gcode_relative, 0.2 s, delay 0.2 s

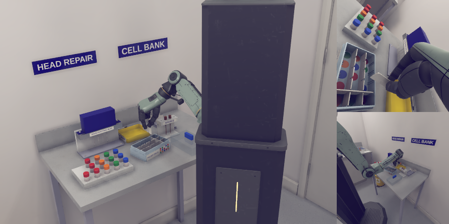R 346 446 105, 9 21 -97, -55 82 13, 0, tips 20 48 148, 22 64 150, 8 54 75, -14 52 67. Base. Camera -1081 -27 821, 89 23 -40, 23 -97 -4

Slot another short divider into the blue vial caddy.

G91 G1 X-11.2 Y-9.5 Z-0.7 A0.1 B0.3 C4.7 S0.2
